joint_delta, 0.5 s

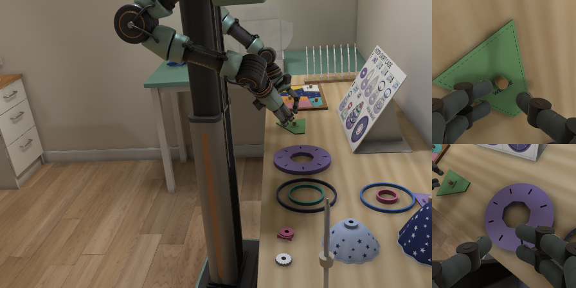R joints -63 9 131 48 -55 37, 140 -120 984, 25 59 -76, 66 -68 -31, 23, tips 0 -21 146, 12 19 147, -12 19 147. L joints -57 13 107 21 -28 159, 131 268 844, 37 -13 -92, 88 -27 39, 23, tips 0 21 146, 12 -20 147, -12 -20 147. Torso joints 931. Base. Camera 271 -1307 1469, -25 87 -43, 97 23 -10

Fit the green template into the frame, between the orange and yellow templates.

R500499500499500500501t500500500i500501500m500501500 L653422472342162553495t500496500i500504500m500504500 B500500500
